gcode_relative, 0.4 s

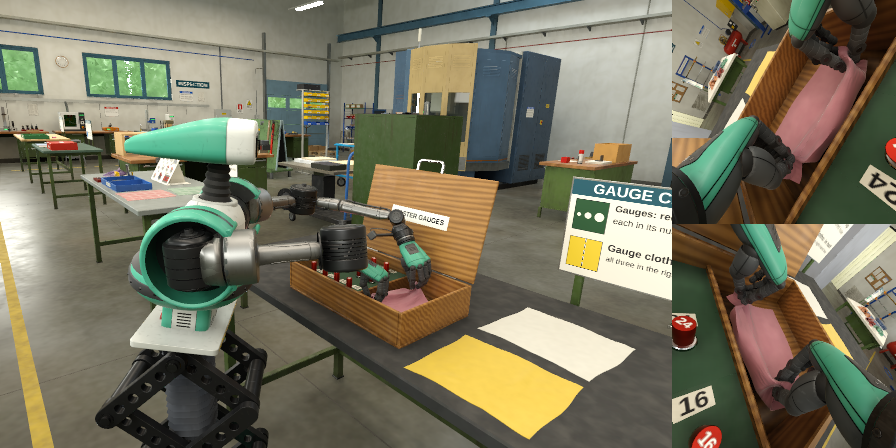R 467 128 59, 3 -4 -100, 97 -25 4, 0, tips 16 33 124, 21 47 125, 7 45 125, -13 47 122, -27 49 109. L 607 231 61, 18 5 -98, -23 97 0, 0, tips 14 -39 122, 22 -44 124, 3 -46 125, -13 -47 122, -28 -49 110. Base. Camera 261 -986 573, 7 97 -25, 100 -7 3

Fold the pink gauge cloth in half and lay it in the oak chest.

T1 G91 G1 X-1.1 Y4.8 Z41.3 A2.1 B1.4 C-0.1 S0.0
T2 G91 G1 X-1.5 Y4.8 Z41.4 A2.2 B1.3 C0.3 S0.0
